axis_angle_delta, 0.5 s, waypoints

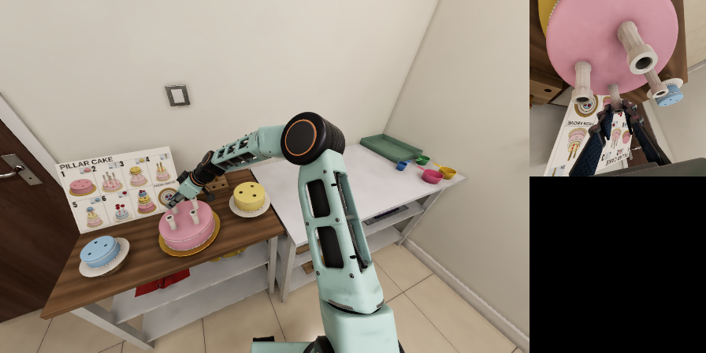R 508 501 149, 6 73 -68, -100 9 0, 23. Base. Camera 7 135 650, 80 0 -60, 0 -100 0

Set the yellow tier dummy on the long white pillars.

position: 0.0 0.0 0.0; rotation: -0.99 -0.14 0.01 0.1; gripper: 3.4
base: 0.0 0.0 0.0
